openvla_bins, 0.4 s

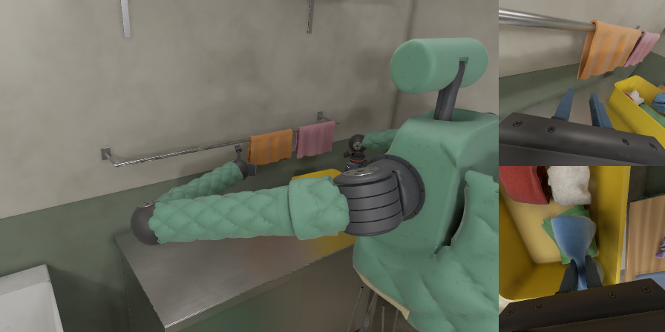R 510 94 1797, 3 95 32, 82 -20 53, 14. L -15 6 1625, 14 -5 99, 99 9 -13, 30. Base. Camera 948, 3 -92 -40

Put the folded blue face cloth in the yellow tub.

130 129 130 127 145 133 24 128 128 128 128 128 128 70 128 128 128
